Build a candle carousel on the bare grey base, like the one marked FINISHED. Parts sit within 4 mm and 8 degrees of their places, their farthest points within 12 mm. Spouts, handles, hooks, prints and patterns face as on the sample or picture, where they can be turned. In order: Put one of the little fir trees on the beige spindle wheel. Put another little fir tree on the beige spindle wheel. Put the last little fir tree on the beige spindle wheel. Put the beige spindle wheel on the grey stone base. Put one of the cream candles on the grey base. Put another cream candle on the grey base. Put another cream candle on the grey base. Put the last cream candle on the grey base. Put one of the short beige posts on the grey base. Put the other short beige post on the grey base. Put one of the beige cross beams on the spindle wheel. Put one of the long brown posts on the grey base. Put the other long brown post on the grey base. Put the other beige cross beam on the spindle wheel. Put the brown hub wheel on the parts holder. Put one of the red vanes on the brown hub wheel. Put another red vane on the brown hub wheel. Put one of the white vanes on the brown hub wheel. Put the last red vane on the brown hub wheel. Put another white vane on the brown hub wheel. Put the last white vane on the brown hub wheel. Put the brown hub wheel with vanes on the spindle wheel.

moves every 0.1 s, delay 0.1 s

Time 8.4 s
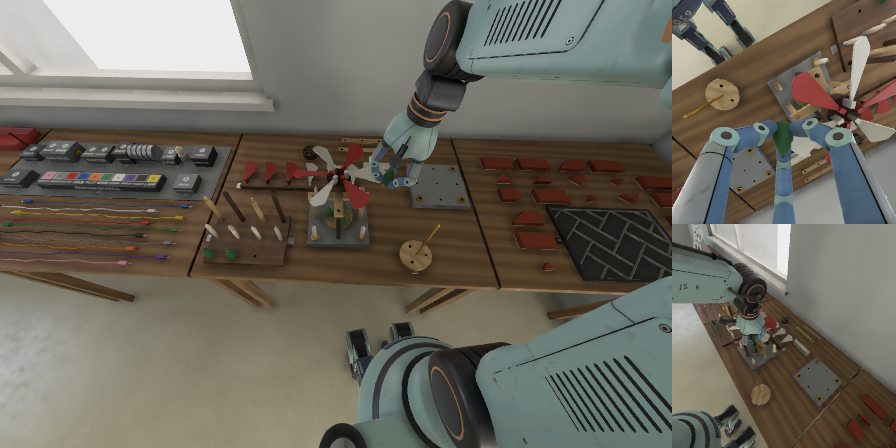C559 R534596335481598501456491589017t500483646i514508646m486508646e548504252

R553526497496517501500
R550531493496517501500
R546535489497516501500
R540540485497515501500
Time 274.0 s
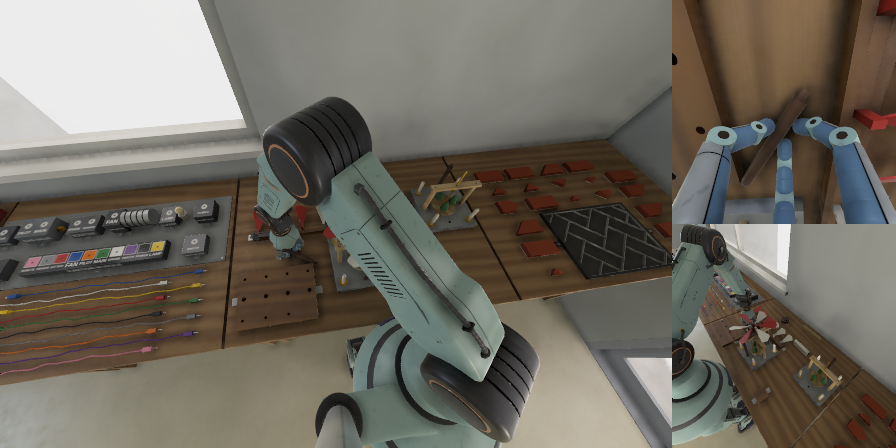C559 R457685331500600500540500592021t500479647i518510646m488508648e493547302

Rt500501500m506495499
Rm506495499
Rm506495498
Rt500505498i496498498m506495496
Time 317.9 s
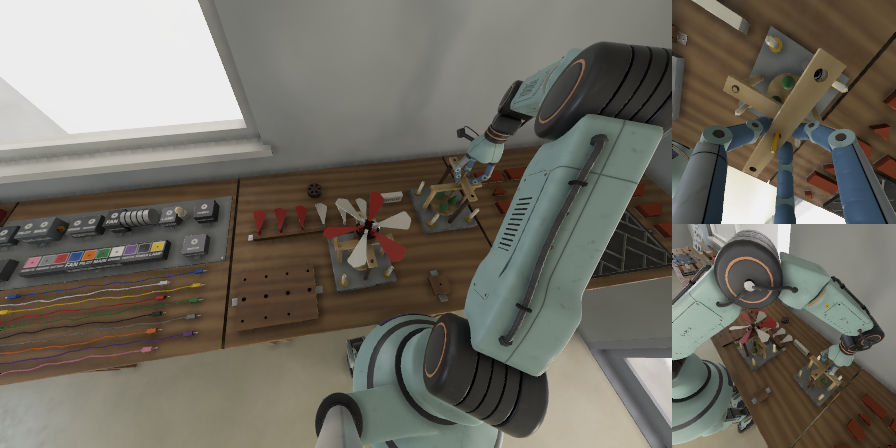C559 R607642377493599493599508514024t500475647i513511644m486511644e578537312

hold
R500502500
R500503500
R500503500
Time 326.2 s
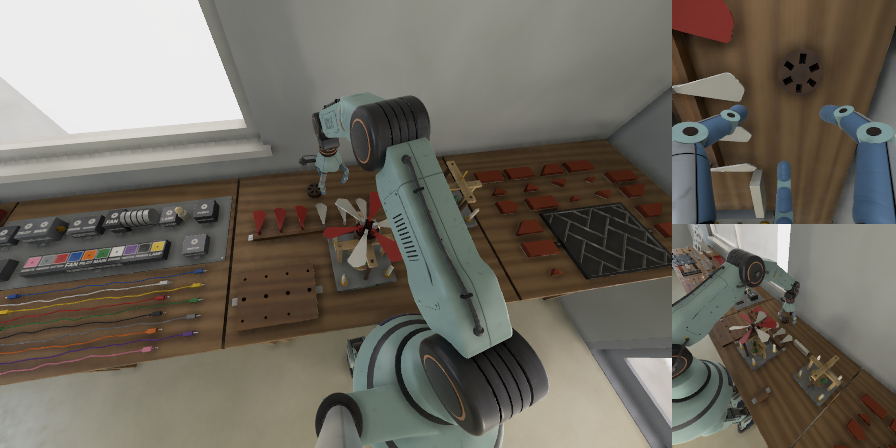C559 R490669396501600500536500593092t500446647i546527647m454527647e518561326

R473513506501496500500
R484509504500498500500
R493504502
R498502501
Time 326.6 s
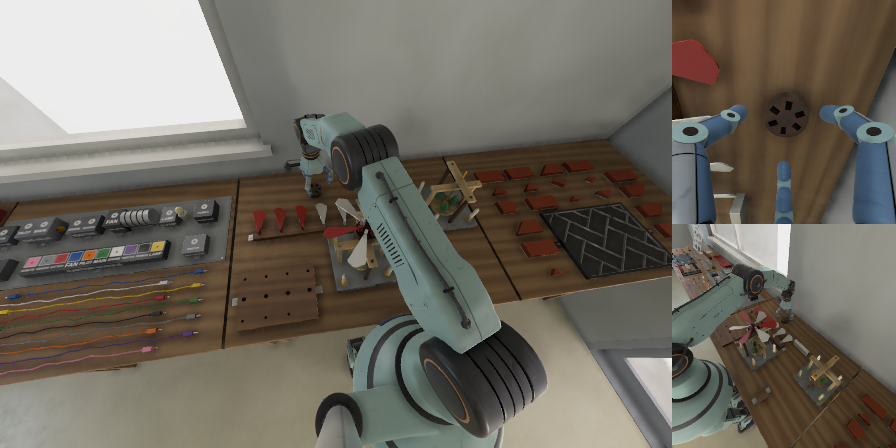C559 R477675399501600500529500596092t500446647i546527647m454527647e511575328

hold
hold
R500504500t500505500i495497500m504497500
R500508500t500512500i490494500m510494500
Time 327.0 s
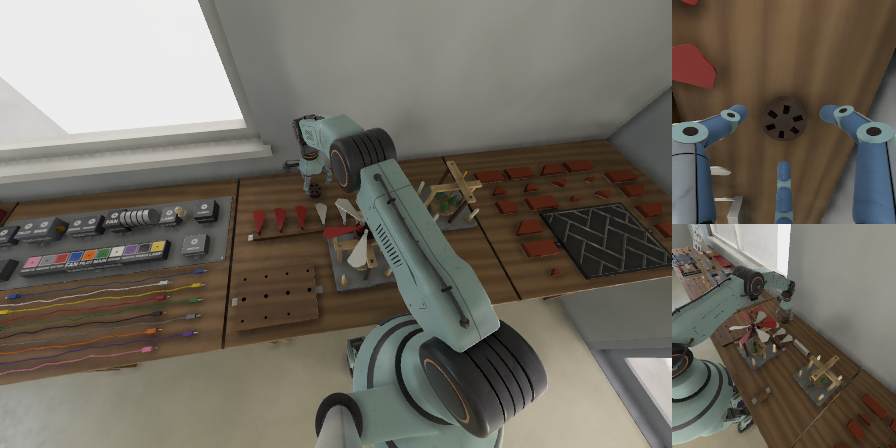C559 R476675399500600500529500596091t500446647i546527647m454527647e511576328

R500515500i490494500
R500520501t500512500i490494500m510494500
R500517501501501501500t500503499i496497499m505498499
R500511500t500514496i483490495m518490495
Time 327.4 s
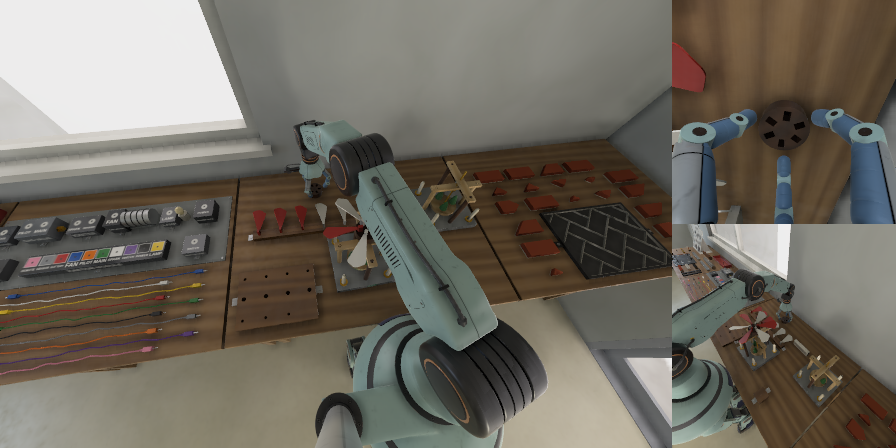C559 R476681399500600500529500596069t500458647i536521647m463521647e510580329

R500505500500500500500t500504499i495497499m505497499
Rt500516496i482490494m518489494
Rt500527491i469482486m531482486
Rt500532487i463479480m538478479
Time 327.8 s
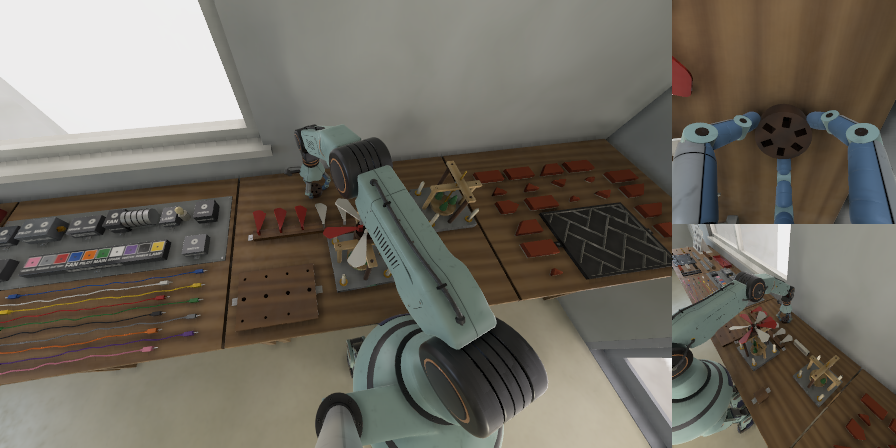C559 R476684399500600500529500596059t500462646i532518646m467519646e510581329

Rt500530488i464479481m537479480
Rt500528489i466480483m534480483
Rt500526490i468481484m533481484
Rt500525491i469482485m531481485
R501501500t500524491i470482486m530482486
R501497499t500524492i471483487
R500492498
R498486492t500523492
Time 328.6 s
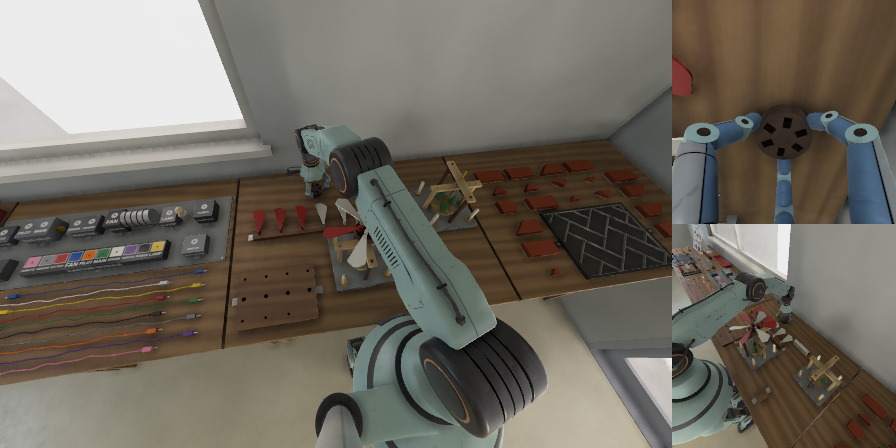C559 R477684399500600500529500596057t500464646i531519646m468519646e511581329

R496481483
R493475471500499500500m530483487
R490469461
R489469455500499500500
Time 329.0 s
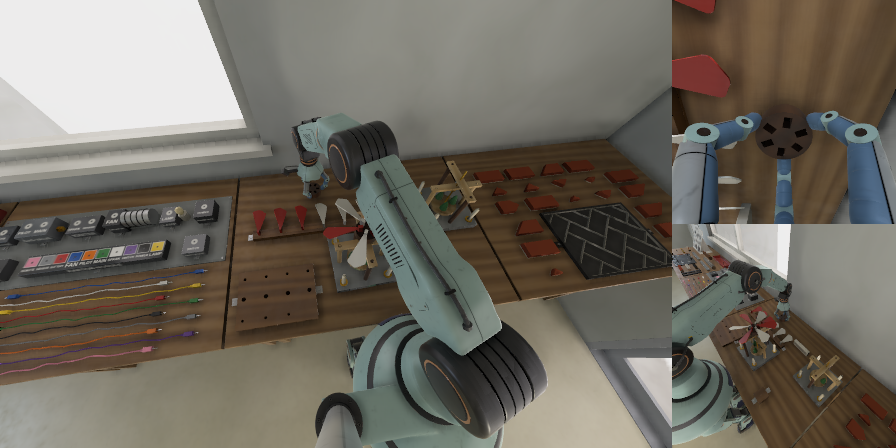C559 R474674390500600501528499596057t500464646i531518646m468519646e509562322

R489473450500498500500
R491482446499498500500
R492491444499498500500
R494500443499498500500
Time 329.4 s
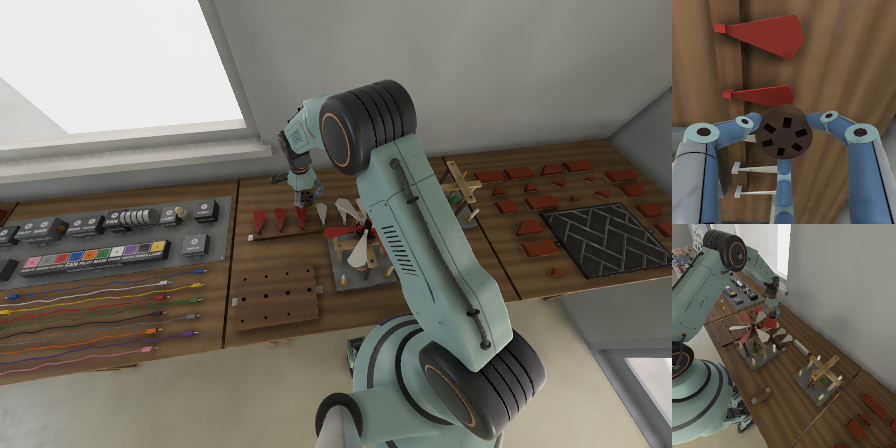C559 R470664371499600501526499596057t500464646i531518646m468519646e508546313

R496505443499498499500
R498508442499498499500
R498509442499498500500
R498509442500498500500
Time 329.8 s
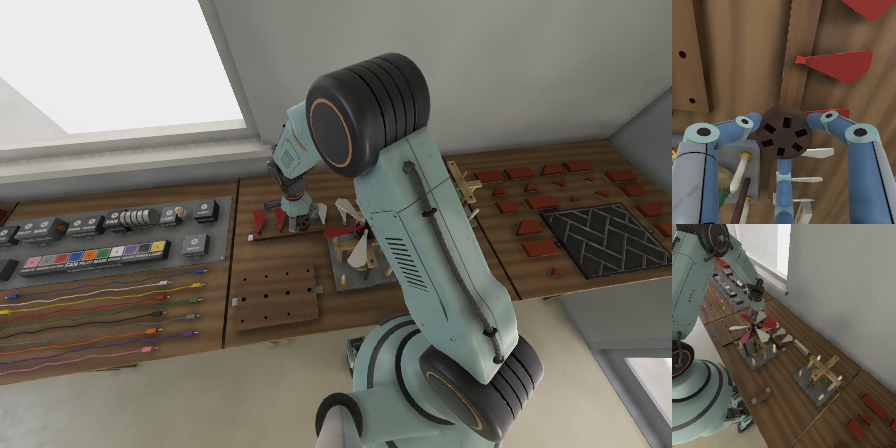C559 R468666346500600501523499597057t500464646i531518646m468519646e506536302

R499509443500498500500
R499509443
R499508444499499500500
R499508450499499500500
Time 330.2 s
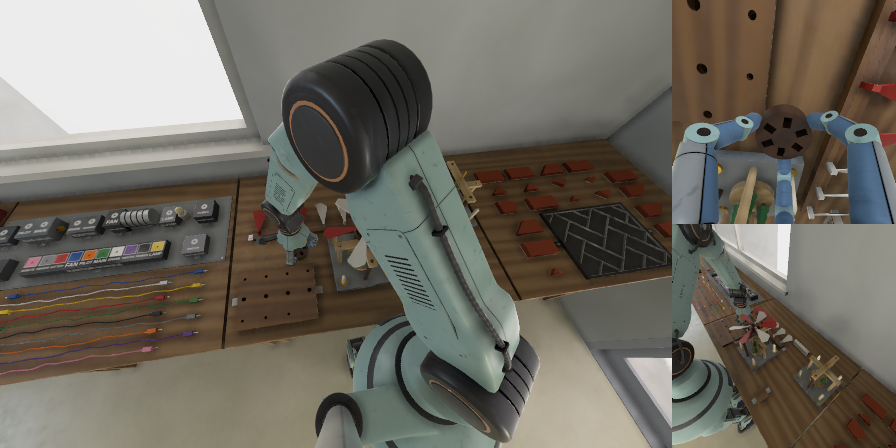C559 R467669321500600502521498598057t500464646i531518646m468519646e502531293

R499508459499499500500
R500508473
R500508485
R500510494
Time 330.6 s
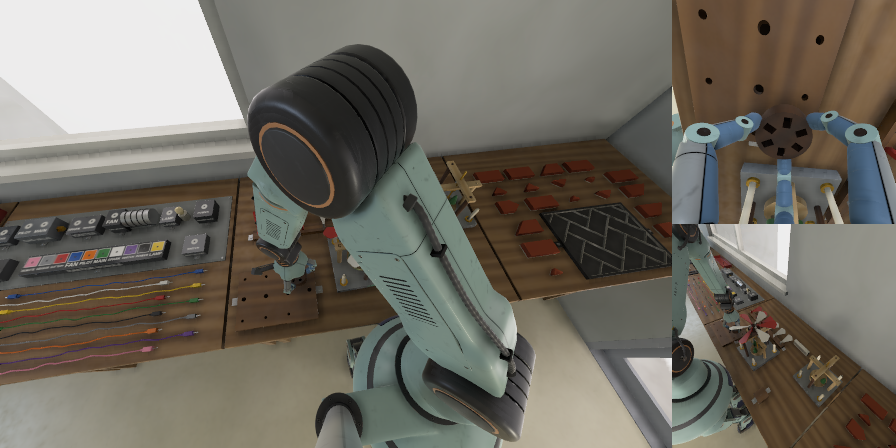C559 R467673303500600501519499598057t500464646i531518646m468519646e497530286

R500511498
R500508500
hold
hold
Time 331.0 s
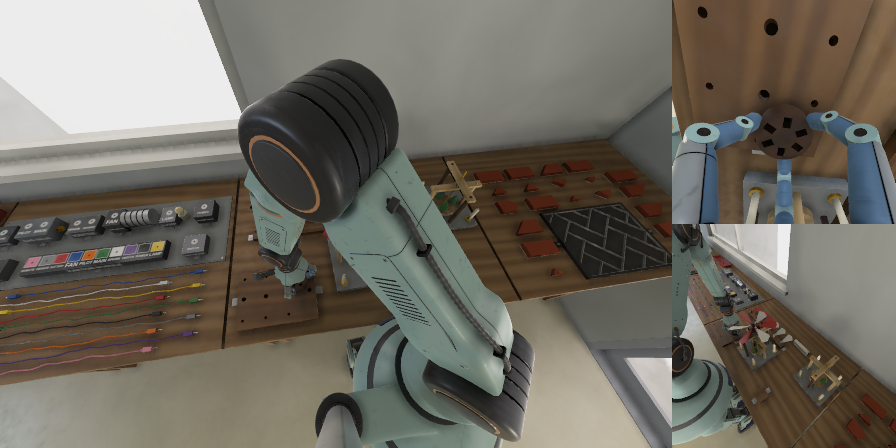C559 R467677302500600501520499598057t500464646i531518646m468519646e495532287

hold
R500503500
R500506500
R500507500
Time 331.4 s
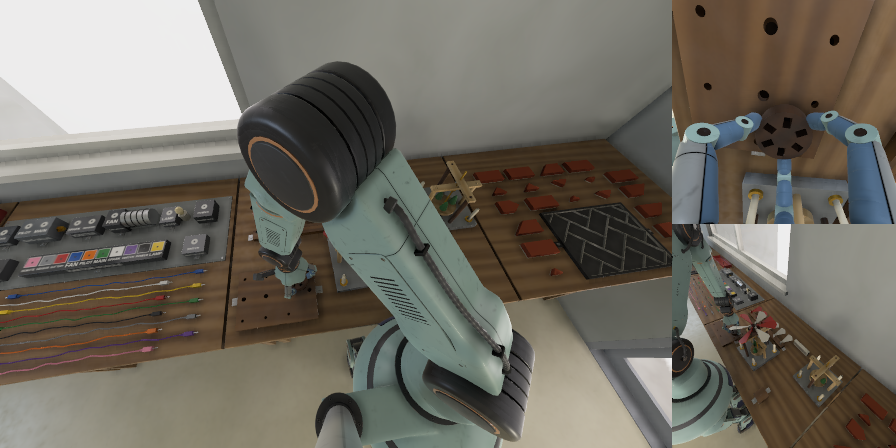C559 R467678302500600501519499598057t500464646i531518646m468519646e495533287

R500507500
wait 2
Rt500518495i478487492m523487492
R500502500t500506498i492495498m508495498
Rt500499500i501500500m499500500
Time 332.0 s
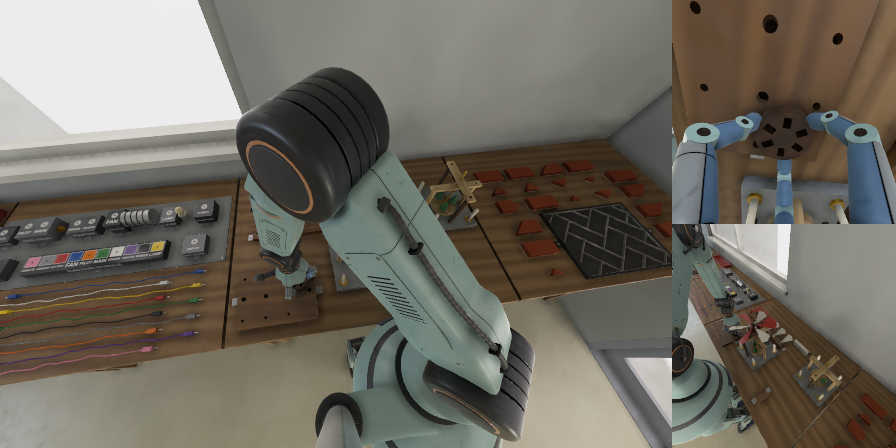C559 R467679302500600501519499598058t500463646i532519646m468519646e494534288

Rt500497500i502501500m498501500
Rt500495500i504502500m496502500
Rt500489500i510506500m491505500
Rt500490501i509505501m491505501
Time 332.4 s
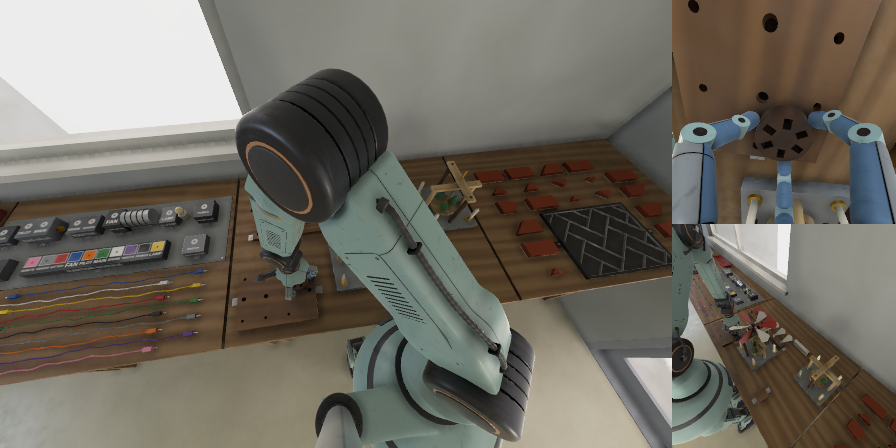C559 R467680302500600501519499598069t500457646i536521646m463522646e494534288

Rt500494501m494503501
Ri502501500m498501500
R500498500t500506500i494497500m505497500
R500494500t500512500i490494500m510494500
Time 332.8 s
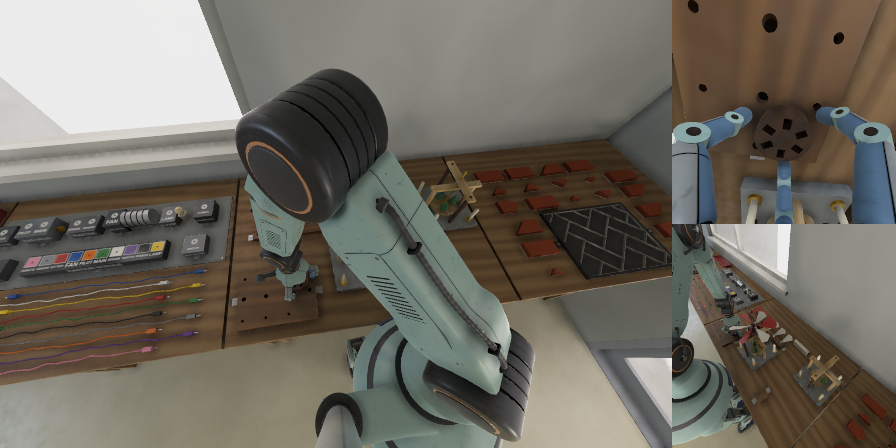C559 R467679302500600501519499598080t500452647i541524646m458524647e494534288

R500489500t500512500i490494500m510494500
R500482501t500512500i490494500m510494500
R500477504500499500500t500512500i490494500m511494500
R500474514500497500500t500512500i490494500m511494500
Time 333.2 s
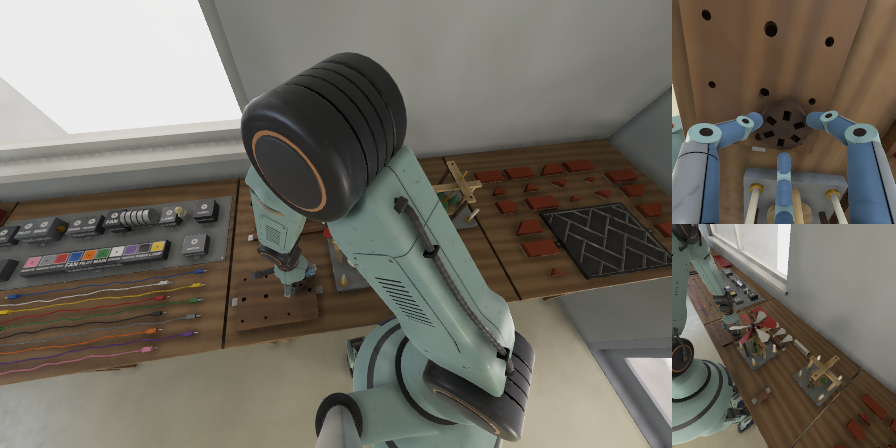C559 R467673302500600501519499598055t500466647i531518647m469518647e497530286

R499473525500494500500t500502500i496497500m505497500
R499475534500493500500t500513496i484491494m516491494
R499479538500492499500t500504500i496498500m504497500
R500482543500490499500t500509497i490494496m511494496
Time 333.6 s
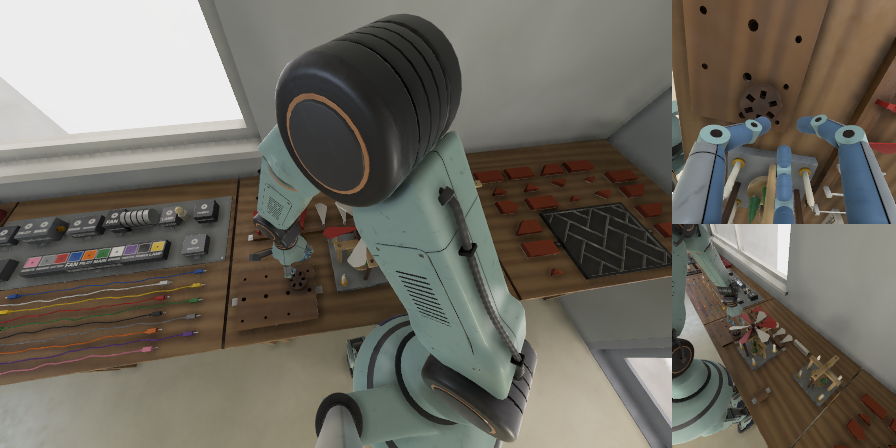C559 R467661316500600501509499600024t500479645i517510644m483510644e505525287

R501484547500489500500t500517492i480489489m520488488
R502486546500491500500t500498501i503501502m497502502
R502488539500494499500
R501493527500496500500m487508507
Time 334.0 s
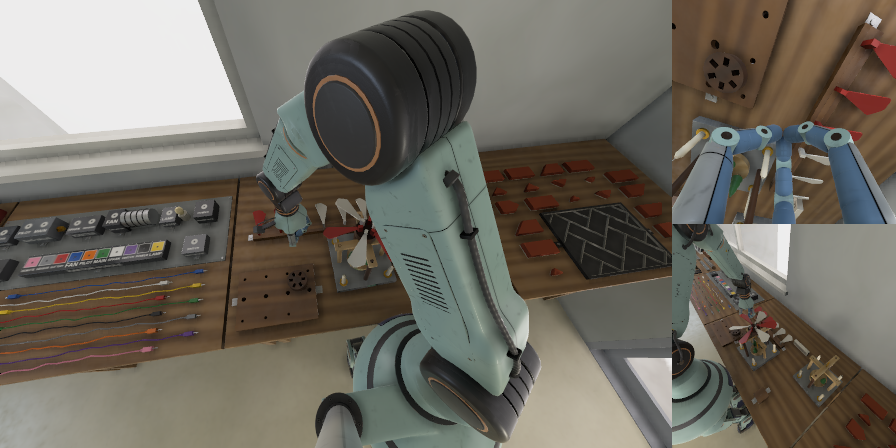C559 R467655335500600500496500600017t500482645i514508644m486508644e509527293

R501497516t500495502i506504502
R500499507
R500500502
hold
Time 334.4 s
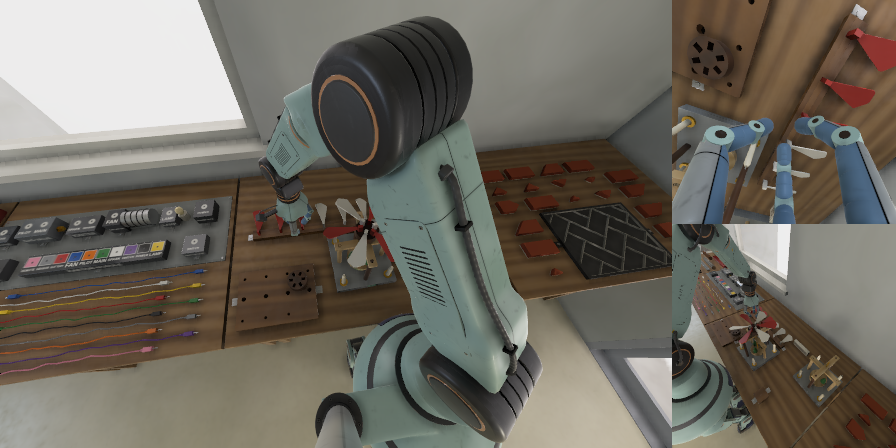C559 R468654339500600500494500600030t500477647i520512646m481511647e509528295

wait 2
R500506498e500506499
R500516496e501516499
R501524496499500499500e502526499
R500524499e503529499
